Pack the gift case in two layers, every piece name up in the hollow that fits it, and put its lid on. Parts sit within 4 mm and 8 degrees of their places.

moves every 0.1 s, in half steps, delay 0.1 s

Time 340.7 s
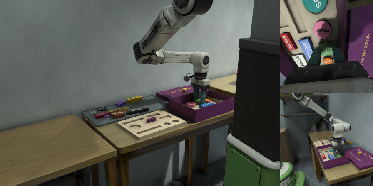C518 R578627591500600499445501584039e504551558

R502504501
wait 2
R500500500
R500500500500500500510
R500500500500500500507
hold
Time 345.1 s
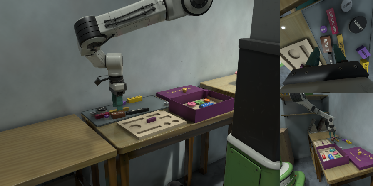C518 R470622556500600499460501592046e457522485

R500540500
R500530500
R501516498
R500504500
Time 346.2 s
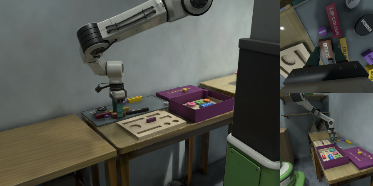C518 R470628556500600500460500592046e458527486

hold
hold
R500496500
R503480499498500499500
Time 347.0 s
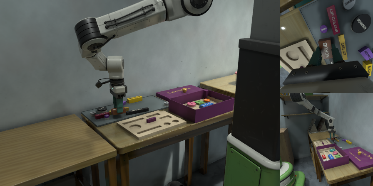C518 R473619555500600499460501592035e456520485

R585454498500496500500
R601468496500494500500
R603478495500494500500
R607488497500494500500
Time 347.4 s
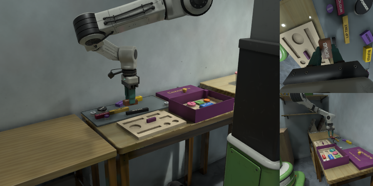C518 R488611555500600499457501590035e456519487

R608492495500494500500
R608494495500494500500
R607496497
R607496497500496500500
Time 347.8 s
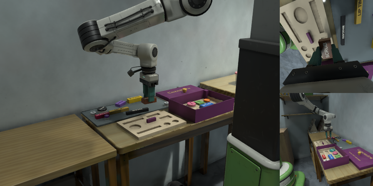C518 R511609554500600499453500588035e457526496

R608496495500494500500
R608496495500494500500
R605496496498494499500
R607494497500494500500
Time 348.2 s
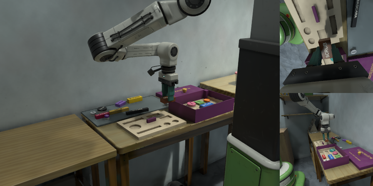C518 R537608552500600499449500586035e467542513

R607496497500494500500
R605498496500496500500
R599504496500496500500
R575514496
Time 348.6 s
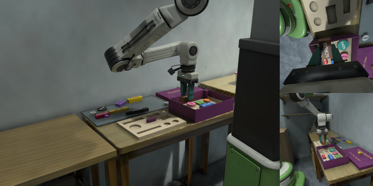C518 R556607552500600499446501584035e478553525

R547520497
R522514499
R509506499
hold
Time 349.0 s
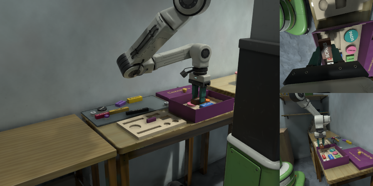C518 R568610551500600499445500584035e488560530

hold
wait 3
R497498501
hold
R500498500
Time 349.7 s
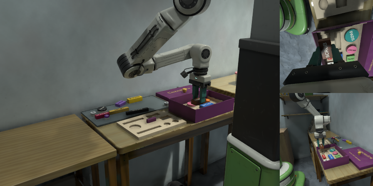C518 R568611551500600499445500584035e488559530

hold
hold
R500518500
R500540500
R501556498
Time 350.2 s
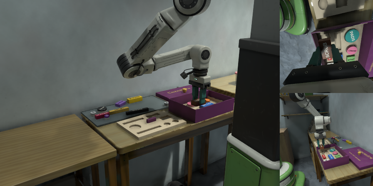C518 R568615551500600499446500584035e488560530

R501558498
R500550500
R500540500
R500528500
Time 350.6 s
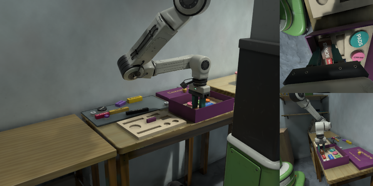C518 R568625551500600499445500584035e488561528

R500518500
R500510500
hold
hold
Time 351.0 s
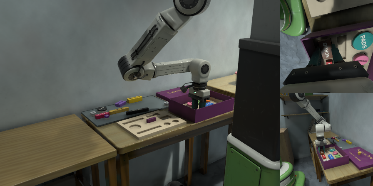C518 R568628551500600499445501584035e489562527

hold
R501500498498500499505
hold
R500498500500500500500
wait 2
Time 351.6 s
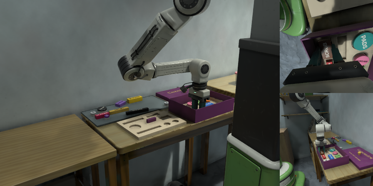C518 R568628551500600499446501584035e489562527

R500500500
R500488500
R500468500
R494448504
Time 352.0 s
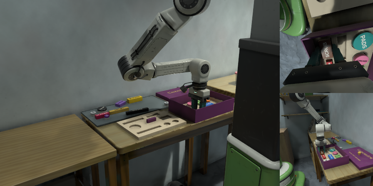C518 R568626551500600499446501584040e489561528

R483436513e486486504
R464438526502500501500
R443452544506500500500
R425468557508500501500
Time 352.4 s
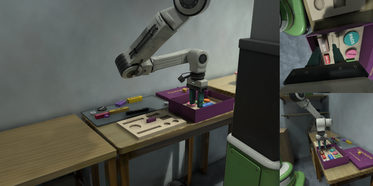C518 R564615554500600499445500584040e485558528

R419482563508500501500
R416492566506500500500
R414496566508500501500
R414498566508500501500
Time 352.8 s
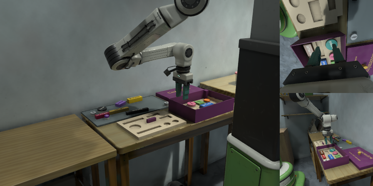C518 R548611567500600505446496584040e475548525

R414500566508500501500
R414500566509500499500
R416498566509500499500
R416498566508500501500
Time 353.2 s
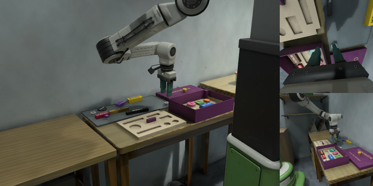C518 R527610583500599512446490583040e467540519

R416500566508500501500
R414500566508500501500
R414498566510500501500
R417500564508500501500
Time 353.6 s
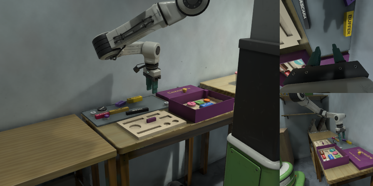C518 R511610595500599516446486583040e465537519

R417504563508500501500
R431512553506500500500
R452520536e504500512
R474520521
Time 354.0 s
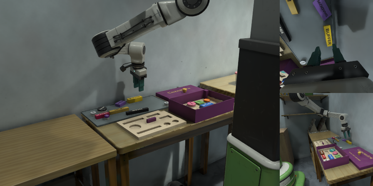C518 R494611608500598521446482582040e465536520

R489510507502500501500
R499502502
hold
hold
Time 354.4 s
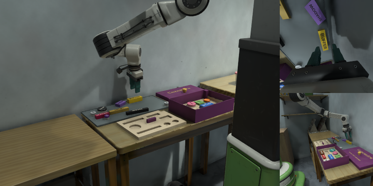C518 R491614611500597522446481582040e466536522

hold
hold
R501500498
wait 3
R500514500500500500496
R500530500
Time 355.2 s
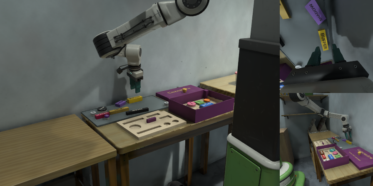C518 R491614611500597523446481582040e466536522

R501546498
R499550497
R501544498
R500530500500498500500
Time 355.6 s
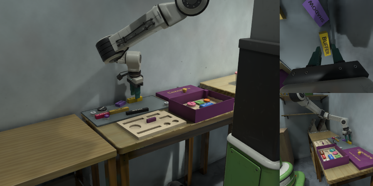C518 R491624611500597522446481582036e469541522

R500514500
hold
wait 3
R502500501500500500487
hold
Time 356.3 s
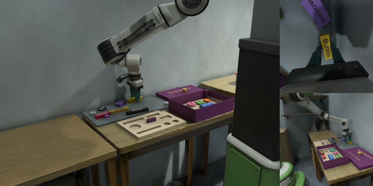C518 R491627611500597522445481581036e470543522

hold
hold
hold
hold
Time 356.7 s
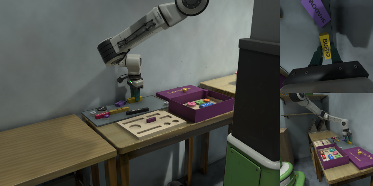C518 R491627611500597522445481581027e470543522

R501488498
R501470496
R514452490e483474494
R536446476
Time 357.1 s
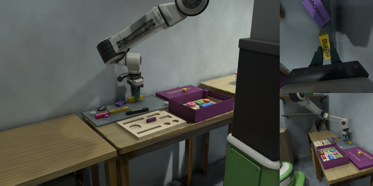C518 R491624610500597522445481582026e469542522

R557452463498500499500
R573462453
R585474449
R587482445
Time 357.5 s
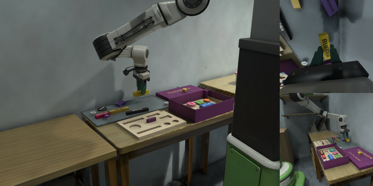C518 R502614603500598522445482582026e466538518

R588486446500500500500
R588488446e508512503
R587488445
R586488445
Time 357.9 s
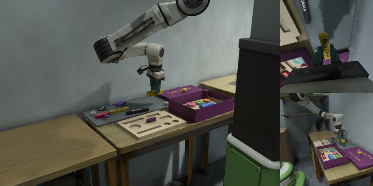C518 R521611592500597522445481581026e467541517

R588488446
R588488446
R586488447
R587488445
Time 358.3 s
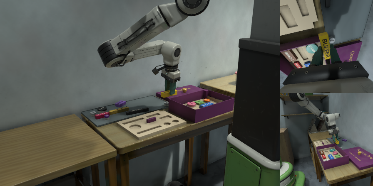C518 R539609580500598522445481581026e471546519

R587490445500498500500
R586492447
R572502455
R549514468
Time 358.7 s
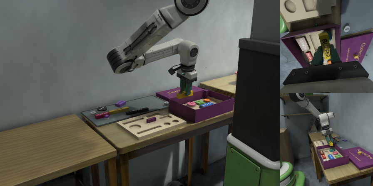C518 R559606567500597522444481581026e482556526

R527516482
R511510491
hold
hold
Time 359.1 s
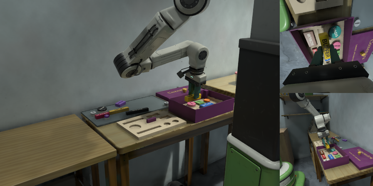C518 R564609564500597522444481581026e485558527

hold
R499518502
R501540503498502499500
R502554501
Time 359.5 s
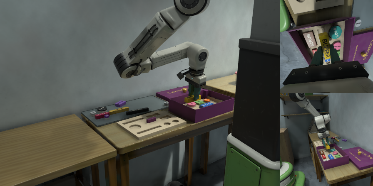C518 R564613564500598522445482581026e485559526

R503558499
R501552498
R500540500
R500528500
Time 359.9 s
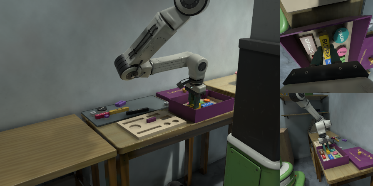C518 R565623564500598521445482581026e486560525

R500520500
hold
hold
hold
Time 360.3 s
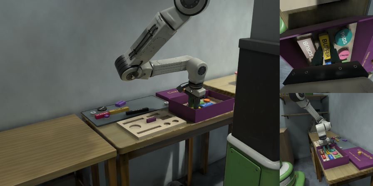C518 R565627564500598521445482582026e486561524

R500500500502500501507
hold
R500500500500500500500
hold
hold
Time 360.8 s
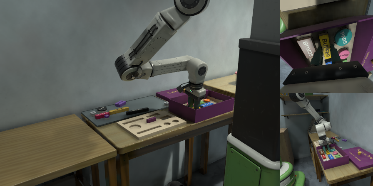C518 R565627564500598522445482581033e486561524

hold
Re505510487
Re511522468
R501498498e516532453
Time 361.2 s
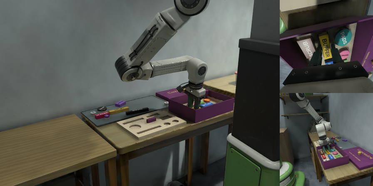C518 R564627564500598522445482581033e486561523

Re520532448
Re524532449
R502494501e523526457
R500474500e516516478
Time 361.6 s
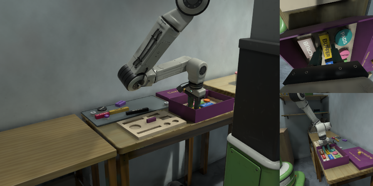C518 R565627564500598522445482581033e490568513

R496452499498502499500
R484438497498506499500
R465436497497510501500
R443450493496522501500
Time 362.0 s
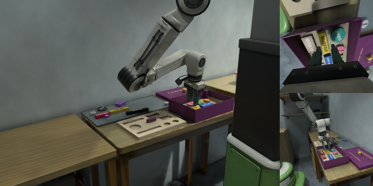C518 R562616564501598521447483583033e490569510

R427468490496532501500e426438481
R417482489496538501500e424428470
R418490487496538501500e435432456
R415498488495538502500e442432455
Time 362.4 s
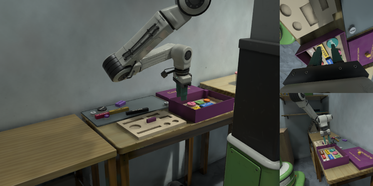C518 R545610561505599516472486595033e473553505

R417502489495538502500e445428462
R415502488495538502500e449422470
R415502488495538502500e455422472
R415502488495538502500
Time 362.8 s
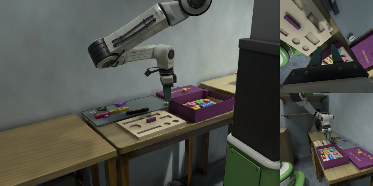C518 R529610559507599512496488599033e465541499

R415502488497538503500
R415502488497538503500
R415502488497538503500
R415502490496538505500
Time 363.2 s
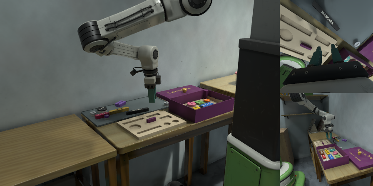C518 R511611557507600507524492597033e457525494

R415502490496538505500
R415502488496538505500
R415502488499538504500e493462477
R415502488499538504500e500488462
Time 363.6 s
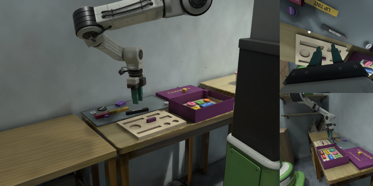C518 R493611554505600503550495587033e454513491

R415502488498538506500e502496463
R415502490498538506500e502496469
R413502489500538506500e505504466
R411506488501536504500e505504472
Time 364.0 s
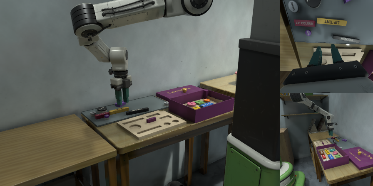C518 R472612552501600501574498567033e455511482

R415510490501532504500
R433518492499520504500
R456524493499508502500
R480516497
